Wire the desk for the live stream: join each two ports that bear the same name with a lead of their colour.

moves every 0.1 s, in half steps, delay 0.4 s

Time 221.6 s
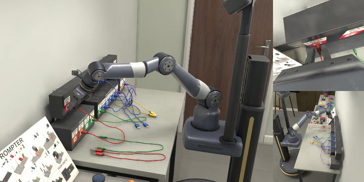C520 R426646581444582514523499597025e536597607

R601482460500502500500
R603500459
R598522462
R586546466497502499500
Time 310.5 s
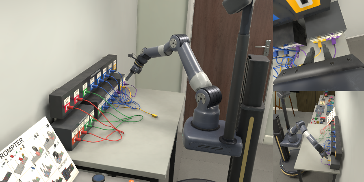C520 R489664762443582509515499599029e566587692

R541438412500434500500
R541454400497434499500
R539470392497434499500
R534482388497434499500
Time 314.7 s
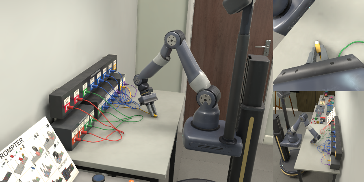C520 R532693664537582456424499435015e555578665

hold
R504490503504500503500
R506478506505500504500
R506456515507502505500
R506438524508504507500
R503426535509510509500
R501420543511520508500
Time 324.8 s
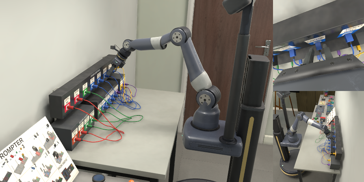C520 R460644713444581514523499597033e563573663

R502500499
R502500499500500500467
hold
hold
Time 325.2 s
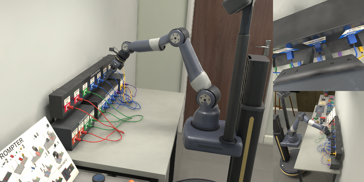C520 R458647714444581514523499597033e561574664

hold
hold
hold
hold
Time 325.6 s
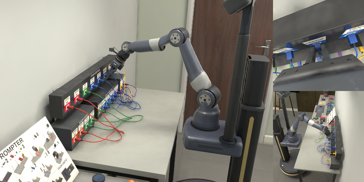C520 R458647714444581514523499597022e560574664

hold
hold
R504498500
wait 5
R506498499
R508498498
R516498496
R522498495499500498500
R522498495500500496500
R516498496499500494500
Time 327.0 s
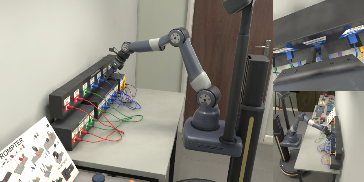C520 R458647714443581514523499597019e561574664

hold
R504498500
hold
hold
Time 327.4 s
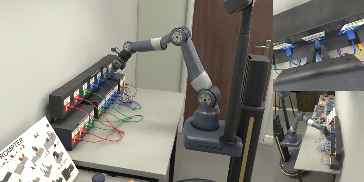C520 R462647713445582514523499597019e563573663

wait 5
R497498499498500496500
R494496501
R492498502498500496500
R489498501
R488498502
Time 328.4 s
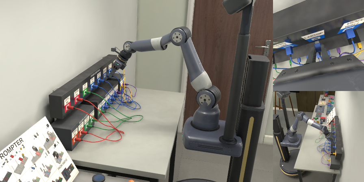C520 R462647713446583513523499597019e563573663

R486498503
R486498503499500503500
R486498503500500504500
R484498504
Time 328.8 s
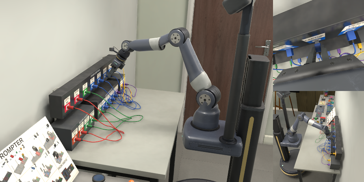C520 R460647713448585512523500597019e560574664

R480498504503500505500
R472498506502500508500
R468498508
R466498509503500510500
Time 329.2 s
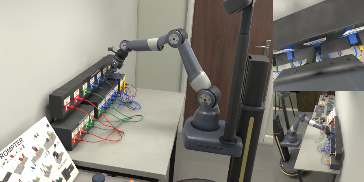C520 R458647714448585512523500597019e559576665

hold
hold
R480498504502500504500
R490498503500500500500
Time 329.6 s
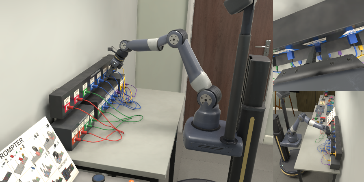C520 R458647714448585512523501597019e558577665

R496498500
R498498501
R500498500
hold
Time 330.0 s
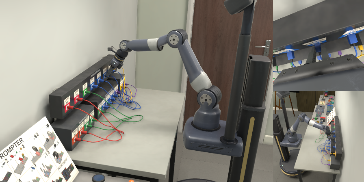C520 R458647714449585511523501597019e558577665

hold
hold
hold
R502498499500500500513
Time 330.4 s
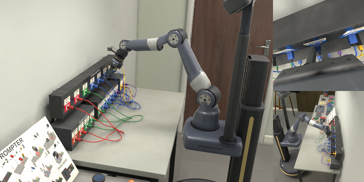C520 R458647714449585511523501597019e558576665

hold
R502498499
hold
hold
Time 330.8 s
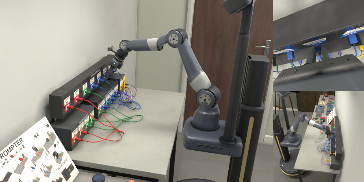C520 R458647714449585511523501597019e559576665

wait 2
R506490499
R512482498
R521468493
R532460487
R542466477
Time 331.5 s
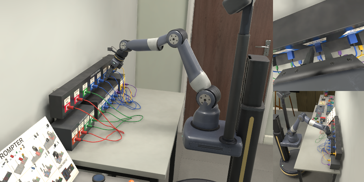C520 R458647714449585511523501597032e559576665

R547482465
R542508456501500502500
R534532458502500504500
R524550469500500504500
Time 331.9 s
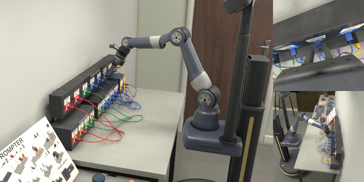C520 R462641712449585511523501597032e563573662

R520562478500500504500
R514568488
R509568495501500502500
R504568498502500504500
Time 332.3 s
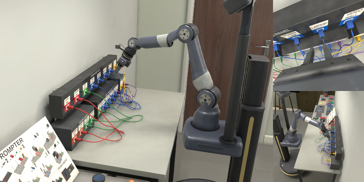C520 R471642704447584512523500597032e572567656

R500568500502500504500
R496566502
R492560502501500502500
R490548503
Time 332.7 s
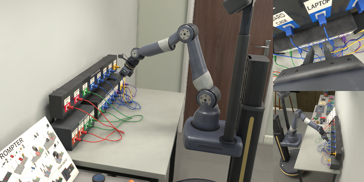C520 R474656701445583513523500597032e570568657

R492538502
R495524503
R498514501
R500504500
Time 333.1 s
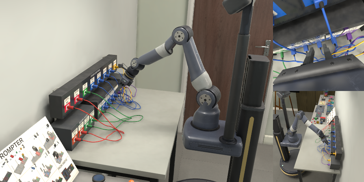C520 R473671701444582514523500597032e564571660

hold
hold
hold
hold
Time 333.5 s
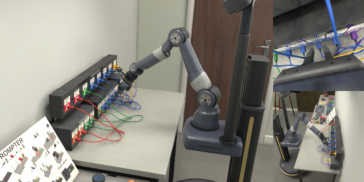C520 R471677702444581514523500597032e560574662

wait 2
R493508504
R487518505
R486522503
R489520504
R492514502
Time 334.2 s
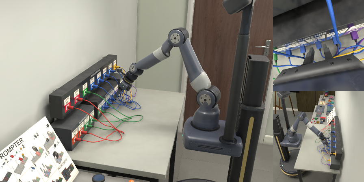C520 R471677702444581514523500597032e560574662

R496508502
hold
R500500500
hold
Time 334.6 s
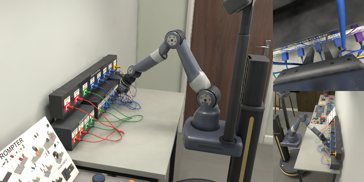C520 R468682703444582514523500597032e556577664

R502498499500500500468
hold
hold
hold
hold
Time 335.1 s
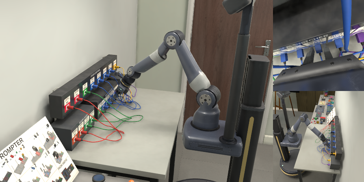C520 R467683703444581514523500597032e555578665

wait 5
R503500501
hold
hold
R505500502
R509500500
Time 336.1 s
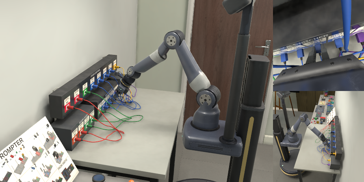C520 R467683703444581514523500597019e555578664

R511498499
R512498498
R512498498
hold
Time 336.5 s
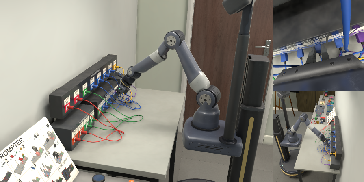C520 R467683703443581514523500597019e555578665

hold
hold
hold
R507498501500500500500
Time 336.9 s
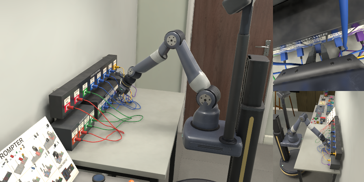C520 R468683703443581514523500597019e556577664

R509498500
R515498499
R516498496
R511498496
R508500498
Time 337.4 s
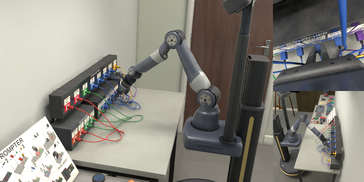C520 R469683702443581514523500597019e556577664

hold
hold
hold
hold
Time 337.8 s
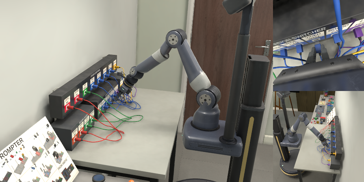C520 R472683702443581514523500597019e557576664

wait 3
R497498499499500498500
R494498501498500496500
R492498502498500496500
R490498503
R488498502
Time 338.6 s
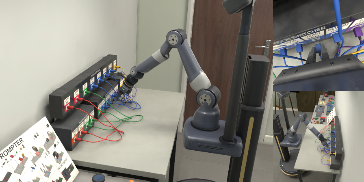C520 R472683702444581514523500597019e558576664

R486500503
R486500503
R482500505501500502500
R481500506502500504500
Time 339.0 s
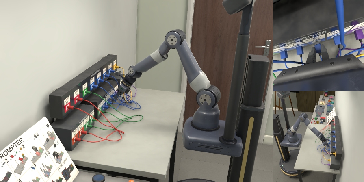C520 R469683702445583513523500597019e556577664

R478498505503500505500
R473498508
R466498509502500508500
hold
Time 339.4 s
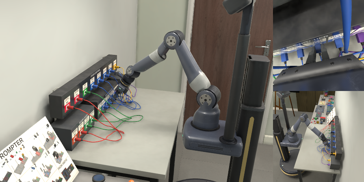C520 R467683703445583513523500597019e555578665

R465498510
hold
hold
R479498507502500504500
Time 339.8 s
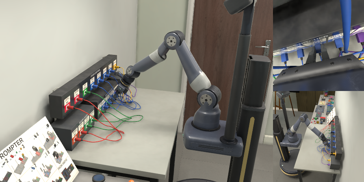C520 R467683703445583513523500597019e554579665

R490498503501500502500
R496498502499500503500
R498498501
R500498500
hold
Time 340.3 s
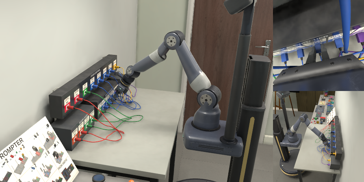C520 R467683703446583512523501597019e554579665

R502498499
hold
hold
R502498499500500500512
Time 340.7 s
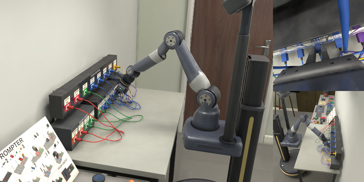C520 R467683703445583512523501597019e555578665

hold
hold
hold
R504496500
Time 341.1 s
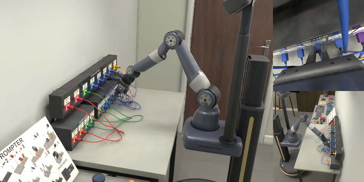C520 R467683703445583512523501597019e555578665

R509490500
R512482498
R516476496
R516476496
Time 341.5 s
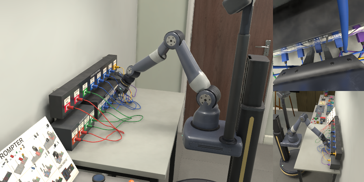C520 R467683703445583512523501597031e555578665

R512484498
R508490498
R504496500
hold
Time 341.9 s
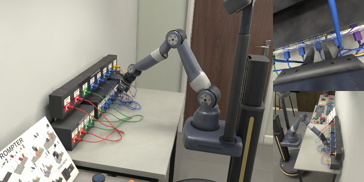C520 R469680702445583512523501597031e558576664

hold
hold
R504492498
R506482499
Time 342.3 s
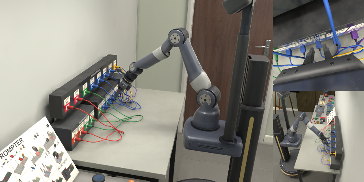C520 R471677702445583512523501597031e560574663

R510466497
R512452498501500497500
R511442496499500494500
R510436497498500488500
R506432499498500483500
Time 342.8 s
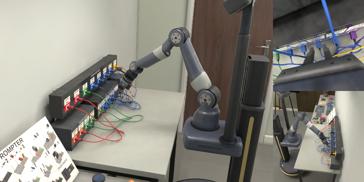C520 R472676702445583512523501597031e561574662

R504432500496500480500
R503432501496500480500
R503434501495500482500
R503438501497500486500
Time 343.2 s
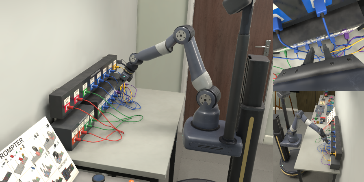C520 R474662701451586511523500597031e567570659

R504446500497500490500
R505454497499500494500
R504464500
R504476500
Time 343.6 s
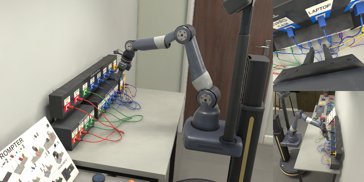C520 R475647701463593509523500597031e568569657

R503484501
hold
hold
hold
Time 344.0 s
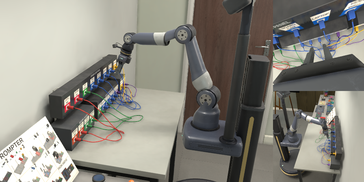C520 R475638701467594508523500597031e568569657

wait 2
R504496491
R507494480
R513490465501500506500
R514488456502500512500
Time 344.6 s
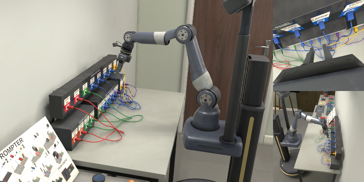C520 R475637701467594508523500597031e568568657

R514486456507500526500
R513486461509500538500
R514486463510500543500
R515488465509498538500
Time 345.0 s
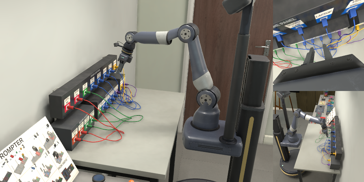C520 R477636695464593509523500597031e571567654

R513488465506498524500
R511490466503500510500
R508494473
R505496484
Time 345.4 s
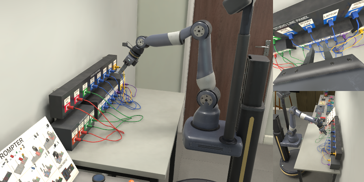C520 R480633687441579514523500597031e586561646

hold
R502498499
hold
hold
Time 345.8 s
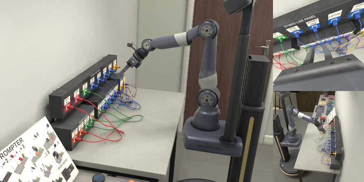C520 R482631680435574516523499597031e594560642

hold
R500500509500500500496
R503502521
R507502542
R510504560
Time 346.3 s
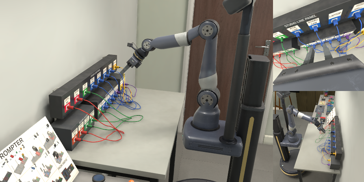C520 R482631680435574516523500597031e595560642

R511506574499500498500
R510508581498500496500
R508510585497500495500
R508512585499500494500
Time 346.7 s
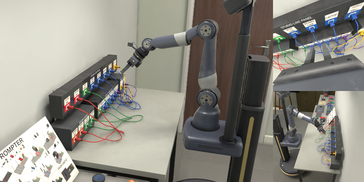C520 R483631686435574516523500597027e594560643

R508512585499500494500
R506514581499500494500
R500520580499502494500
R493528575499502494500
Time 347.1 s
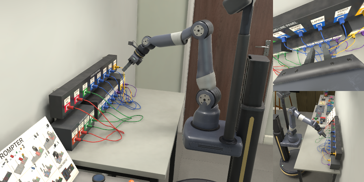C520 R485633704437576514522500597027e588561649

R480542559499500494500
R471552539500500496500
R471560525501500497500
R476560515501500497500
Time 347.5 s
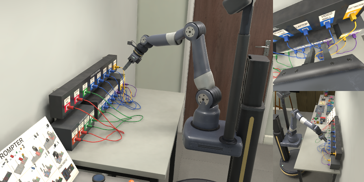C520 R485637722441580514523500597027e580565659

R481554508
R489542504
R496528502
R498516501
